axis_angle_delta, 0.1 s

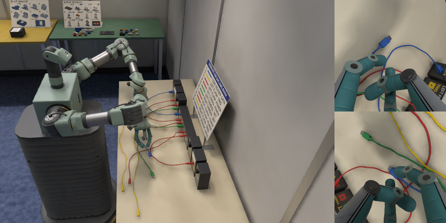R 460 -157 76, 11 -57 -81, -18 79 -58, 24, tips 0 29 103, 14 8 147, -13 7 147. L 464 292 89, 11 57 -81, 15 80 58, 24, tips 0 -29 103, 13 -8 147, -13 -8 147. Base. Camera 403 -1233 1127, 12 79 -60, 99 -13 4

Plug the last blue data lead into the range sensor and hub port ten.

right position: 1.2 2.7 -1.6; rotation: 0.37 -0.14 0.92 1.1; gripper: 2.4; thumb: 0.0 0.0 0.0; index: 0.0 0.0 0.0; middle: 0.0 0.0 0.0
left position: -0.9 1.1 -2.4; rotation: -0.14 0.07 0.99 3.5; gripper: 2.4; thumb: 0.0 0.0 0.0; index: 0.0 0.0 0.0; middle: -0.1 -0.1 0.1
